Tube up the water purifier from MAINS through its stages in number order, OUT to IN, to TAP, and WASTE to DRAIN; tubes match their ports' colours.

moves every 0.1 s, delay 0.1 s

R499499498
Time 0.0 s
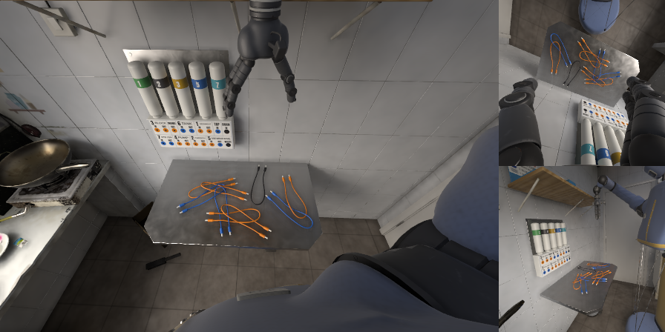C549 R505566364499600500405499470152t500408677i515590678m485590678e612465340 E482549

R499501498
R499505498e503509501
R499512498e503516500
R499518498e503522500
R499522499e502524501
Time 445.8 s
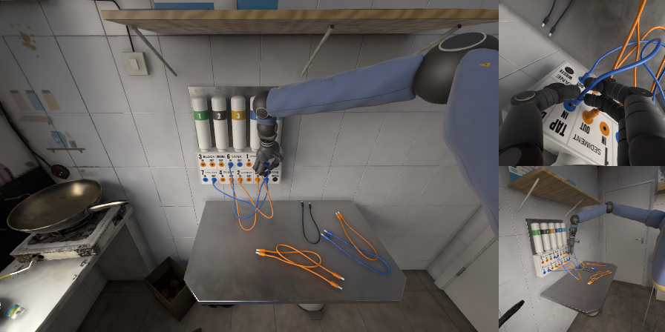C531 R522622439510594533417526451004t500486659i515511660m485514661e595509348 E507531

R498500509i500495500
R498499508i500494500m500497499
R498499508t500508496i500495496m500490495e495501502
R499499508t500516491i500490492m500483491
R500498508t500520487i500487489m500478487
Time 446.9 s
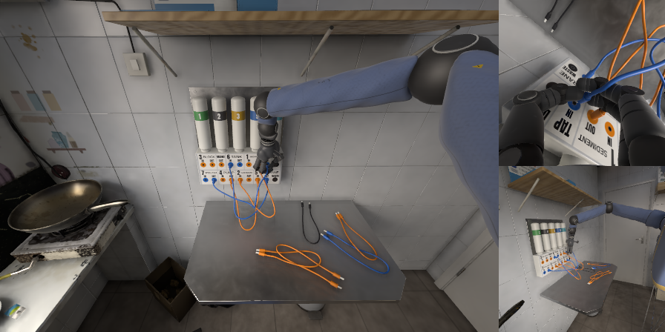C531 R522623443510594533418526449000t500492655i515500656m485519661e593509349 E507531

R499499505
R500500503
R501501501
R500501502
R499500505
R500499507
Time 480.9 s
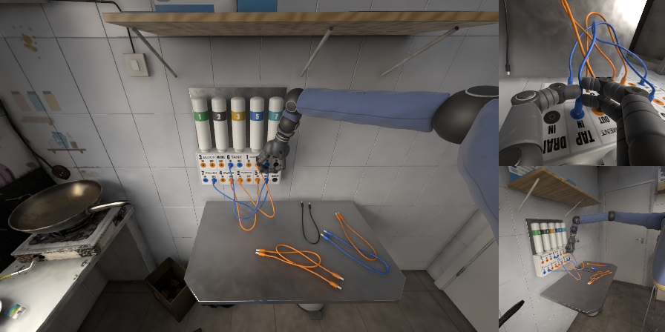C531 R520623439471595511404472494000t500487659i515508661m485509659e616530348 E507531

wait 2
R501498507m500498500
Rt500502498i500499498m500499500
Rt500498499i500504499m500504500
R500498507t500495499i500508499m500506500
Ri500507500m500506501
Ri500506500m500506502
Rm500506503
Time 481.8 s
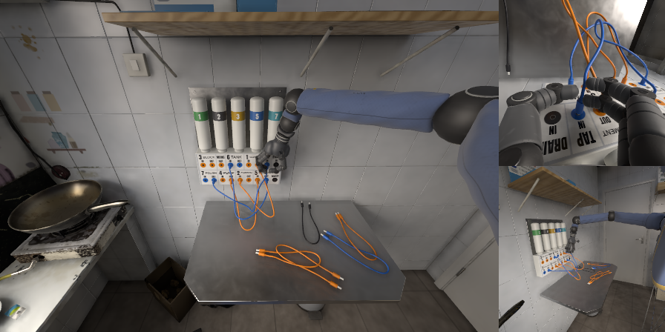C531 R520624438471595511404472494008t500483658i515516660m485512658e616530347 E507531

Rm500507503
R499498504500500499500m500504502
R499499497503497494500i500499500m500499500
R500497494507494488500i500498500
R499497492510493482500e477475503
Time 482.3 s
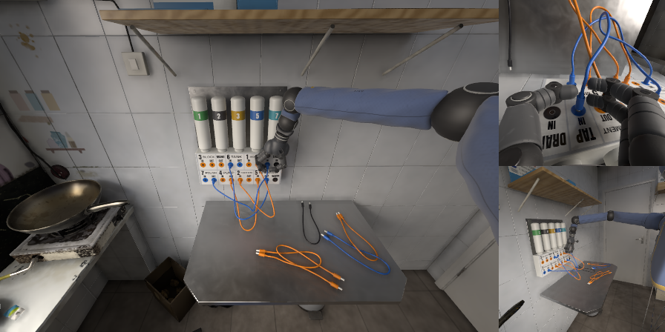C531 R520624439476596513403477491013t500482658i515518660m485518661e614528346 E507531

R499498493511492480500e472473504
R499500496510489480500
R501501497509487481500
R502500498507483484500
R501500499504481487500
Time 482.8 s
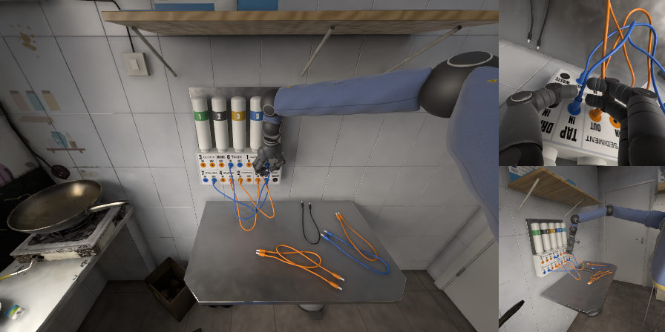C531 R522624438504596529405513470012t500482658i515517660m485516660e602516348 E507531

R501500500502484490500
R501500500501488493500i500498499
R500500499500494496500
hold
hold
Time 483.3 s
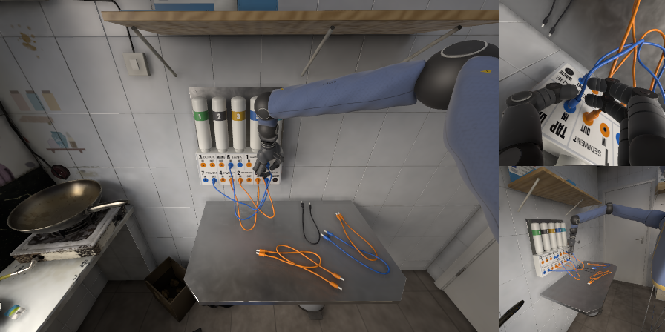C531 R522624438510594533417526451012t500482658i515517660m485516660e598511348 E507531

hold
R498499499t500505500i500494500m500495500
R497499500500500500500i500495500
R498500503i500495500m500495500
R499499506t500504500i500500499m500495500e496502502
R499499508m500494500e495502502
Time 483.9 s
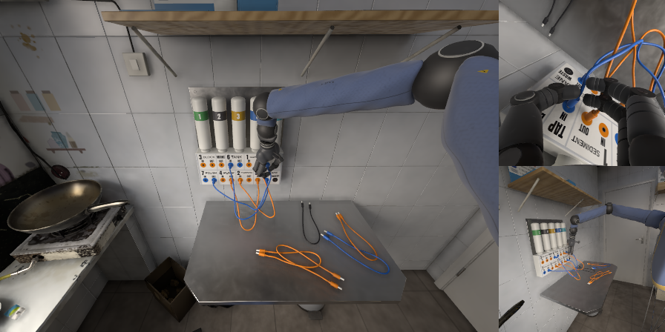C531 R522624439510594533417526451005t500486659i515515661m485512660e596511348 E507531

R499499510t500498500m500494499e494503503
R498499510t500501499i500494498m500496497
R498499510
R499498511i500493498
R499498512t500501500
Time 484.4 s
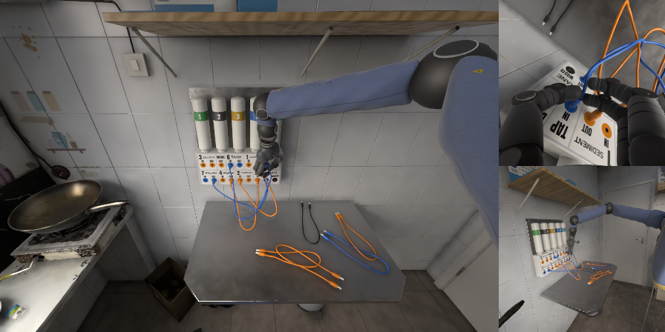C531 R522624441510594533417526450003t500489657i515517661m485512661e595511350 E507531

R499498512t500501500i500494498m500493497
R499498512t500501500
R499498511t500501500i500493497m500491497
Rt500501500
hold
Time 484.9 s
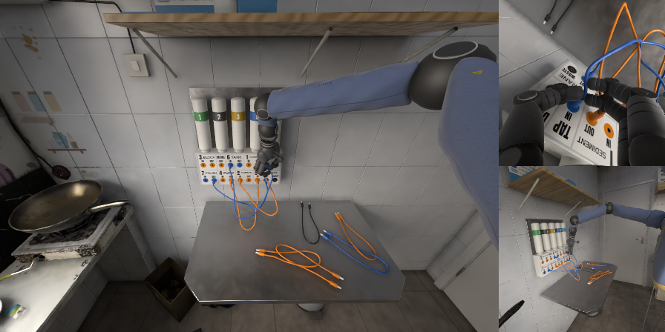C531 R523624443510594533418526450001t500491655i515516660m485515661e595512350 E507531

Rt500502499i500493497m500490496
hold
Rt500503499i500492497m500489496
hold
R497498508
R495499506t500504499i500492497m500487495
R494499506t500504498
R493499509t500505498
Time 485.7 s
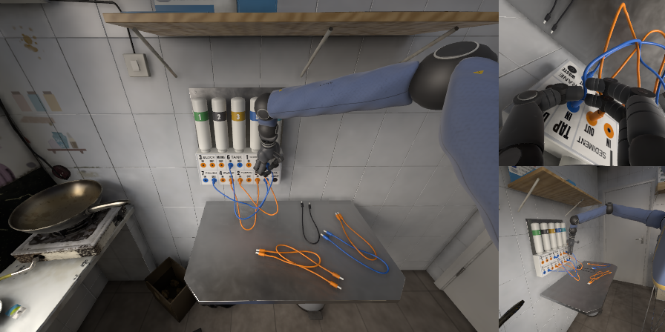C531 R522624442510594533418526450000t500492655i515514659m485515661e595512350 E507531

R494498510i500492496m500487494
R496497511
R498498512t500506497i500491496m500486494
R498499511
R498500509t500506497i500491496m500486494
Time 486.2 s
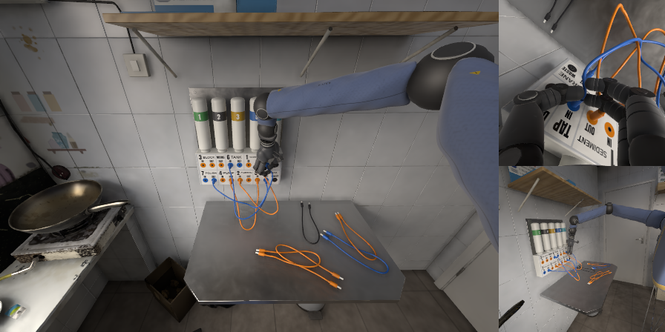C531 R522624443510594533418526450000t500492655i515513659m485514660e594512350 E507531

R496501509
R496501510t500507496i500490495m500485493
R496500510
R496499510t500508496
Ri500489495m500484493
hold
Rt500509495m500483492
Ri500489495
R497499506
R498499499t500510494i500488494
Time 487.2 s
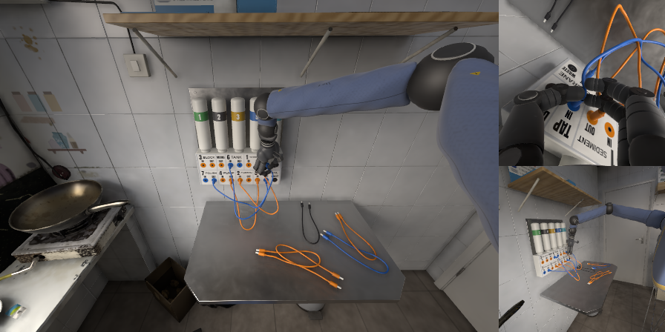C531 R522624444510594534418527449000t500493655i515513659m485514660e594512351 E507531

R499499497t500507496i500490495m500485493
R499498498t500498500i500498499m500495497
Rt500489503i500506501m500505499
R499498499t500487504i500508501m500508500
Rt500488504i500507501m500509501
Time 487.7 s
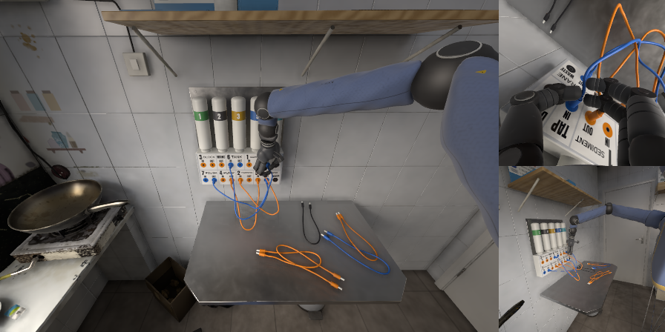C531 R522624441510594533418526450007t500486656i515517660m485515660e596512349 E507531

Rt500494501i500505500m500506500
Rt500498500i500503500m500504500
hold
R498490493t500501500
R498477483i500499500
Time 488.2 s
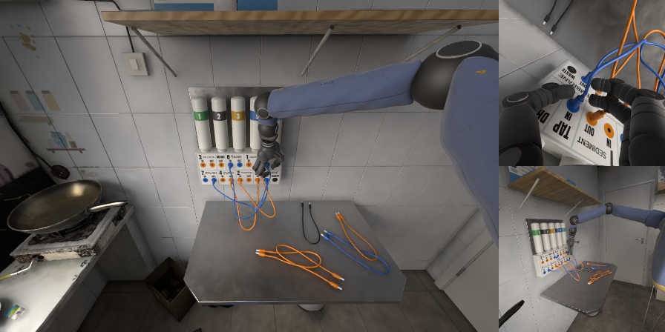C531 R523624441510594533417526450023t500477659i515523660m485523660e596511348 E507531

R506468471i500498500m500500501e518479485
R520467461i500498500m500498500e530477478
R538478470498505501500i500498500e533477475
R554495489496511503500e532488479
R559513506495516505500m500499500e531508489
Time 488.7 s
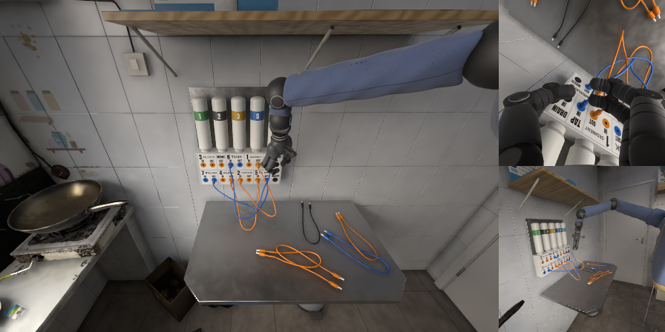C531 R534611428510594532415525454020t500478658i515521660m485522660e608500339 E507531

R558527513494519506500e531525497
R553537513495520507500e529534501
R548542510496521507500e527537502
R545545508497521507500e525540502
R544547508498520507500e525542501
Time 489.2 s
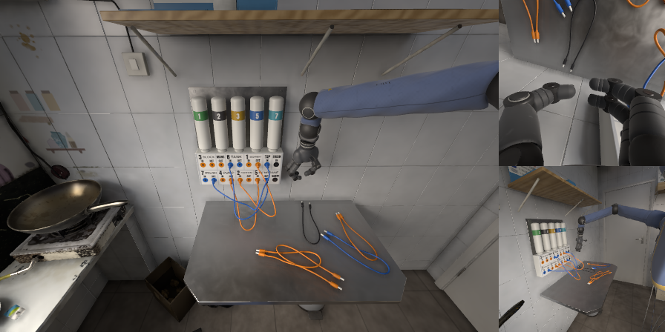C531 R563629433508598520401510486020t500478658i515521660m485521660e623511336 E507531

R543549510499519507500e523543501
R541549513499518507500e519542501
R535548519500513505500e508540506
R527547527500507502500
R514537530e487536516
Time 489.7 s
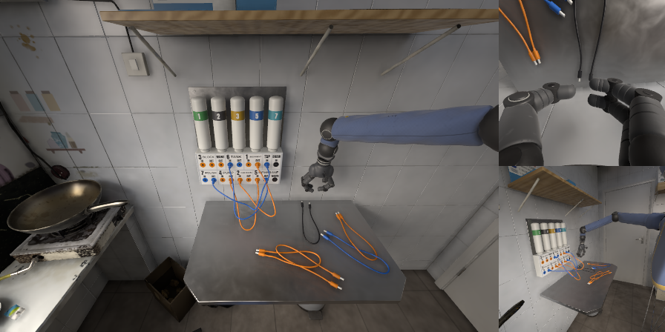C531 R585656441502599515401499516020t500478658i515521660m485521660e633532336 E507531

R504525527e484531516
R499513518502500500500e488520511
R498503507
hold
hold
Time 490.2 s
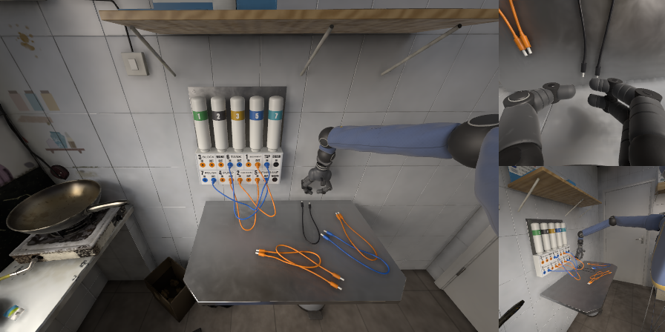C531 R588667450501599515402498518020t500478658i515521660m485521660e628543342 E507531

hold
hold
hold
R498498500
hold
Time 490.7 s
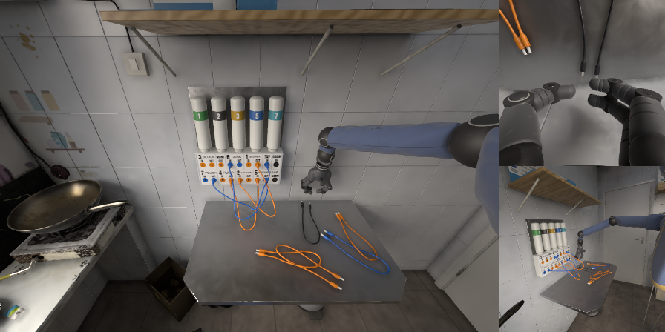C531 R588667451501599516402499517020t500478658i515521660m485521660e628543342 E507531

hold
R499501498
R498512494499500499500
R496524489498500499500
R495533486496501500500
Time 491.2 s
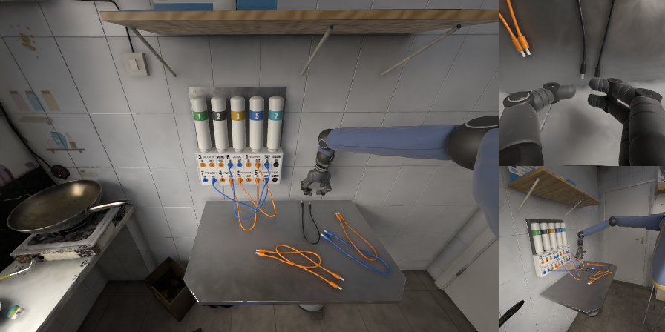C531 R587670450502599515402499517020t500478658i515521660m485521660e627544343 E507531

R495536485496501500500
R495537487496501500500e491522507
R496535489
R497528493499500500500
R498522496
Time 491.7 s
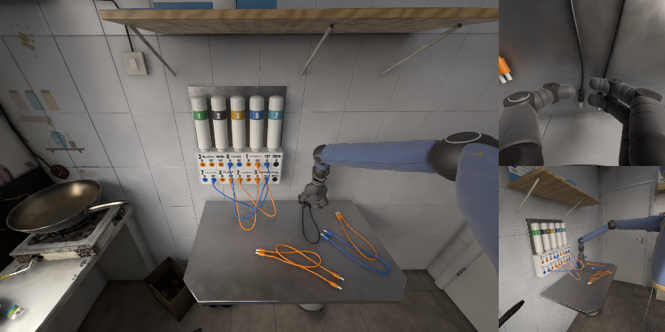C531 R586690443502600509402500519020t500478658i515521660m485521660e625554345 E507531

R499515498
R499510498
R499504500
hold
Ri500501502
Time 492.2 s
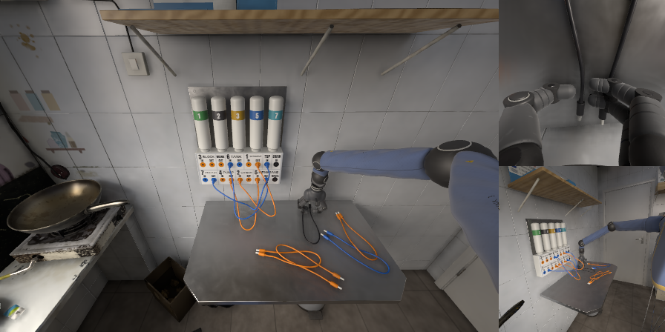C531 R585696443502600509402500518019t500478658i515520659m485521660e624560346 E507531

Rt500499500
hold
Ri500501503
R500499499t500504500i500498502m500496500
Ri500497502m500495500
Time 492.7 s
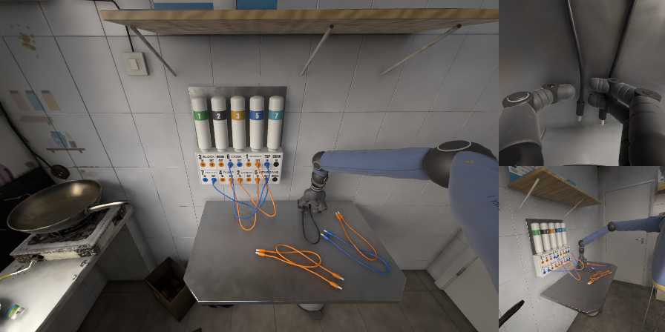C531 R585696443501600508402500518019t500478658i515519659m485521660e624560346 E507531

Rt500505500i500496501m500495500
Ri500496501m500495500
Rt500503501i500496501m500495500
Rt500503500i500496501m500495500
Rt500504500i500496501m500495500
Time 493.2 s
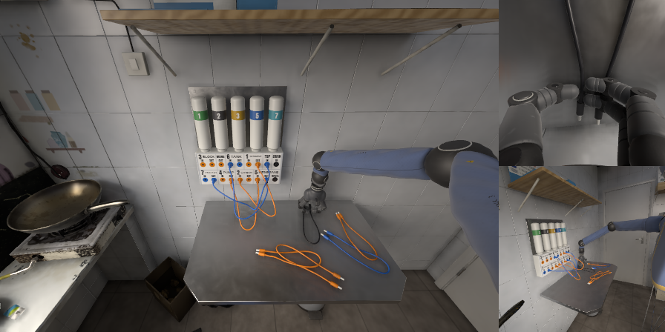C531 R585696443501600508402500519007t500484659i515514659m485513660e624560346 E507531

Rt500504500i500496501m500495500
Rt500504500i500496501m500495500
Rt500504500i500496501m500498500
Rt500505499i500495500m500500499
Rt500500499i500495500
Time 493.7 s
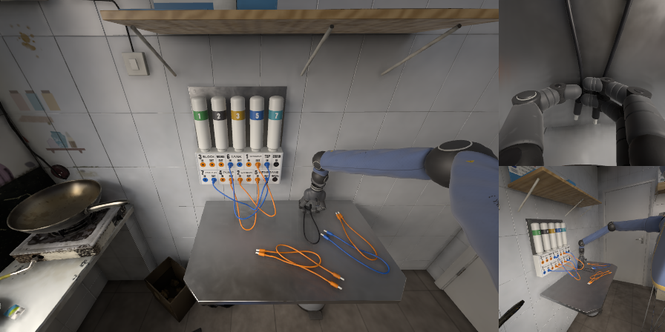C531 R585695443501600509402500519000t500488660i515510660m485510661e625560346 E507531

Rt500501498i500499499m500497498
Rt500503497i500498498m500495498
Rt500505498i500498499
R500496499
R499490499t500504498
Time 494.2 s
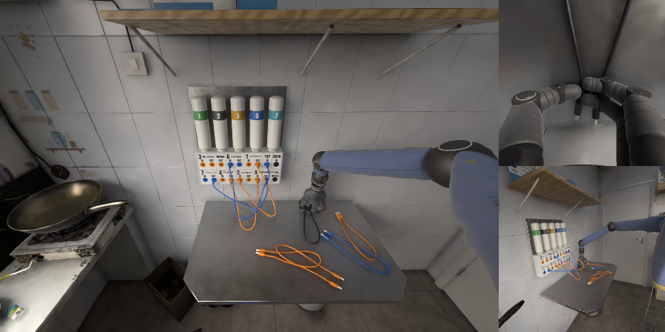C531 R585696443501600509402500518000t500488659i515510660m485509660e624560346 E507531

R499482500
R499476499
R499474498
R499476499e497487501
R499484500e496492502
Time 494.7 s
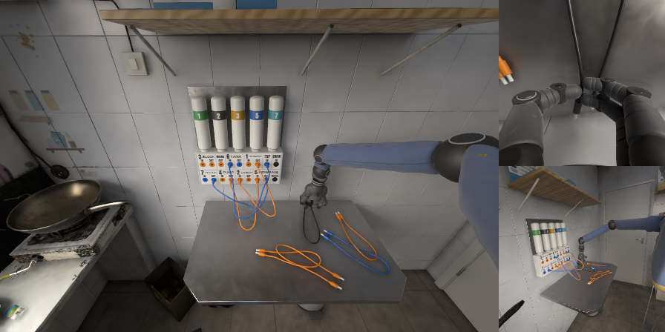C531 R585686442502600509402500519000t500488659i515510661m485509660e626555344 E507531

Ri500497498
hold
hold
hold
hold
R500497498
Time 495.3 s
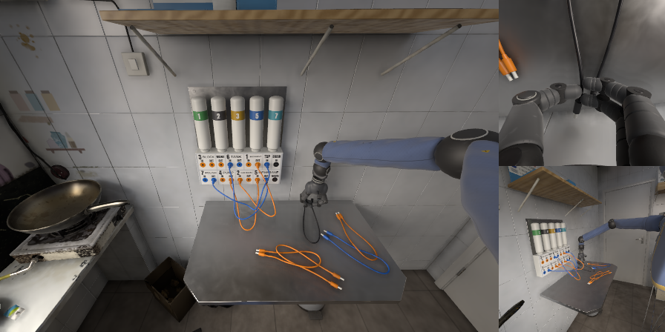C531 R585684443502600509402500519000t500488659i515510660m485509660e626552344 E507531

hold
hold
hold
R499496482
R499493464
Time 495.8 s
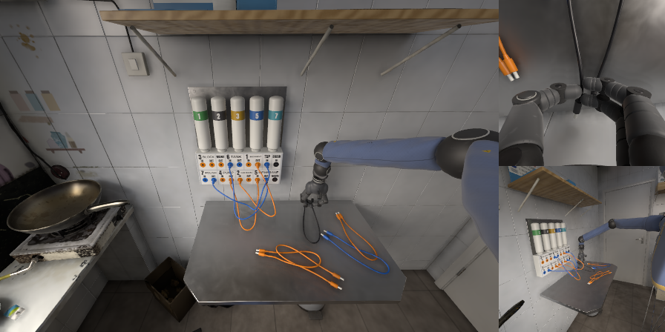C531 R586684442502600509402500519000t500488659i515510660m485509660e626552344 E507531

R500488449
R499482444e534486474
R497469446499500500500
R494455454
R492447462
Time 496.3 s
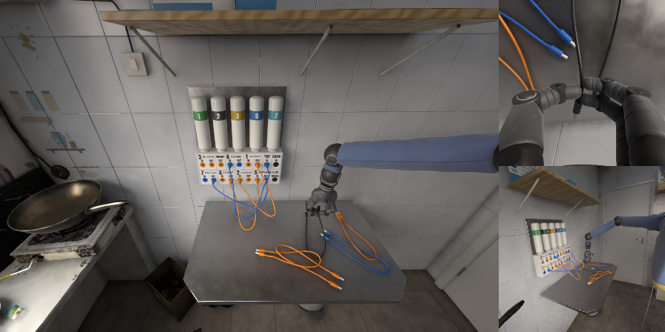C531 R585673416502600510402500519000t500488659i515510660m485509660e643544331 E507531

R489444468e514471481
R488443469499499501500e511470482
R487441469499498501500e512470480
R487442468499497502500e513474478
R487443468499496502500e513476477
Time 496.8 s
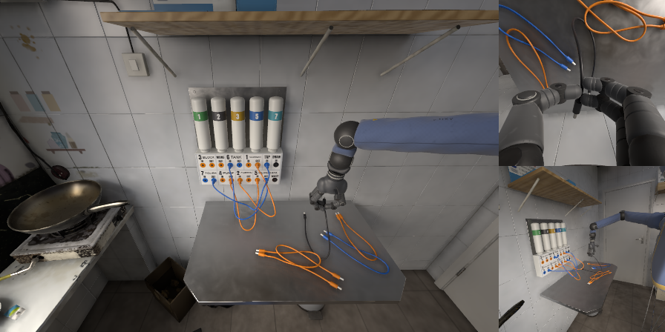C531 R580644399501599510401499517000t500488659i515510660m485509660e653529319 E507531

R486443468500496503500e512476476
R486442467500496503500e511475475
R486442467501496503500e512477473
R487442467503496503500e513480471
R486443467507496503500e515482467
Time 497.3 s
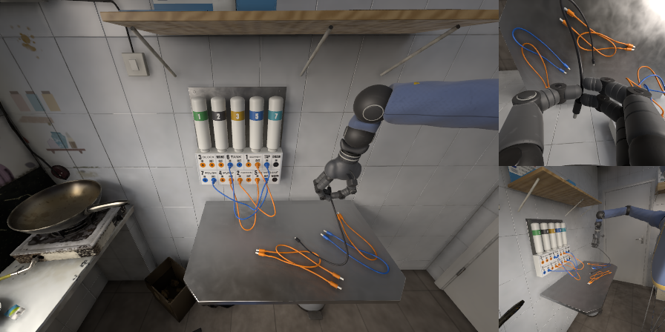C531 R573614382495599514401494509000t500488659i515510660m485509660e660515305 E507531

R486443467510496503500e517484463
R484444466512495502500e517485462
R479447467513495502500e513486466
R467455471510496502500e502483482
R453467477507496502500e489476498
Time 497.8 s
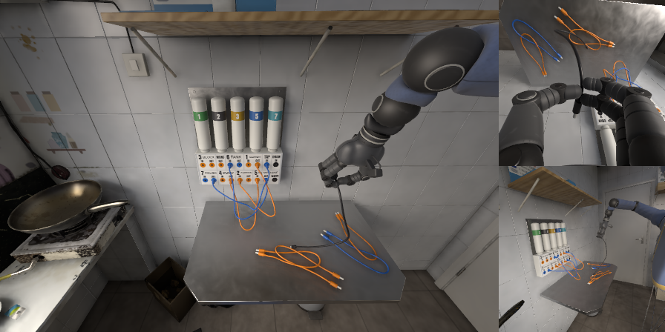C531 R564585366489593534401489500000t500488659i515510660m485509660e667505287 E507531

R441482487504495502500e475466510
R439496497500495502500e468471522
R448509516497495502500e471489534
R463520535495495503500e478510539
R483528549494495503500e489524536
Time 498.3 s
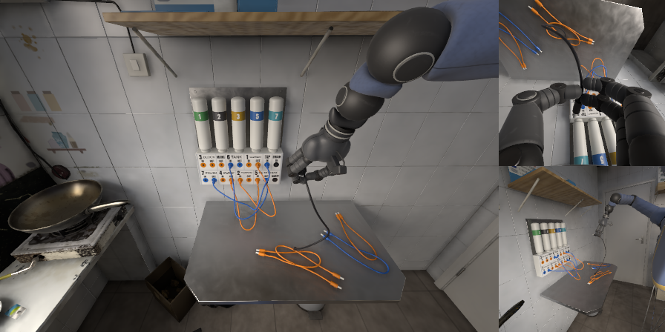C531 R537582366484592535401486491000t500488659i515510660m485509660e653490297 E507531

R498530555493496503500e495528530
R503530556493496503500e495529528
R503530556493496503500e492528529
R503531557494496503500e488527530
R504533557494496503500e485526530
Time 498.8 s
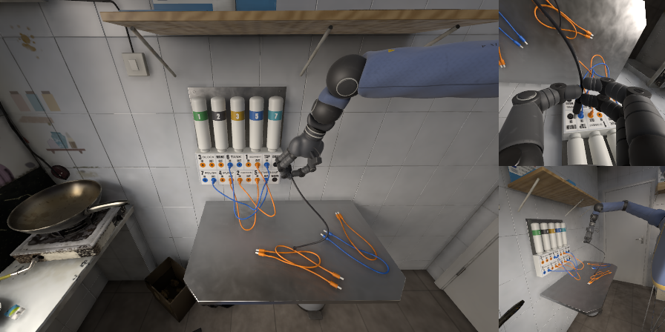C531 R536599394477595520403479486000t500488659i515510660m485509660e645502314 E507531

R505540552494496503500e484529530
R504546544495497502500e484531529
R501554532498498502500e489535525
R498558523500498502500e493537521
R495555521e490535521
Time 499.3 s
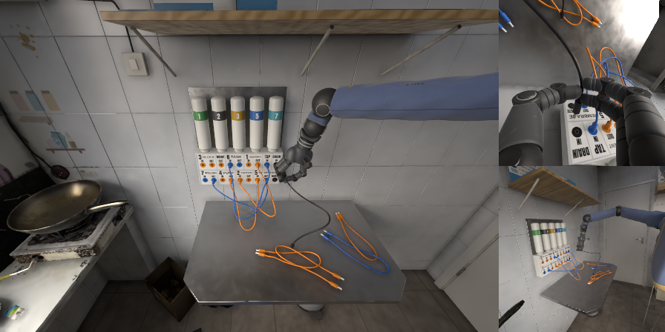C531 R538623416471595509405473482000t500488659i515510660m485509660e637516328 E507531

R492546524
R489532524e486531519
R491520521
R493511516
R495506510
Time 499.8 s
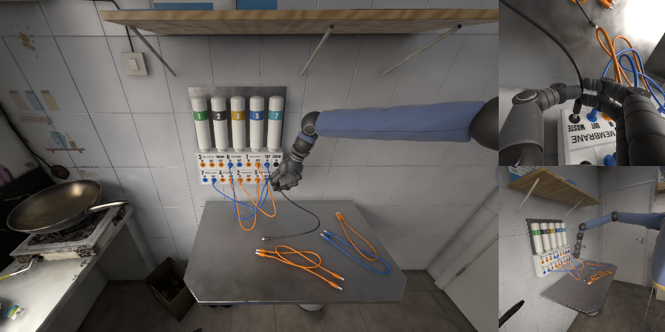C531 R534642428471595509406473481000t500488659i515510660m485509660e629530338 E507531

R497502504
R499500501
hold
hold
R499499500500500500500
